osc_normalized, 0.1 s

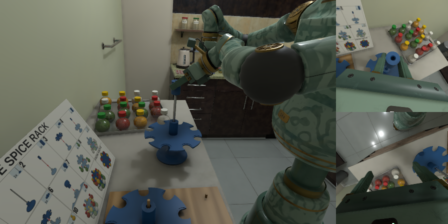R 353 -329 322, 0 0 -100, 0 100 0, 110. L 482 -105 307, 71 -29 -64, -38 -93 0, 32. Base. Camera 476 561 510, 4 -90 -42, -100 -7 4

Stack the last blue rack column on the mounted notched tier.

[0.000, 0.000, 0.000, 0.000, 0.000, 0.000, -1.00, -0.001, 0.000, -0.068, 0.000, 0.000, 0.000, 0.59, 0.000, 0.000, 0.000]
